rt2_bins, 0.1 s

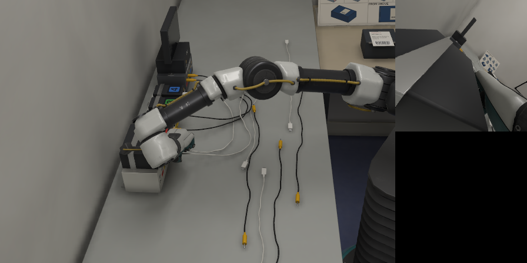R 397 -609 894, -31 -8 -95, -86 -41 31, 0, tips 13 43 106, 18 56 109, 7 45 62, -10 43 55, -22 42 51. Base. Camera 1172 141 1815, -60 -52 -62, -60 79 -8

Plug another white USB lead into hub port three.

0 128 127 128 128 128 128 254 128 128 128 128 128 128 128 128 128 128 128 128 128 128 128 128 128 128
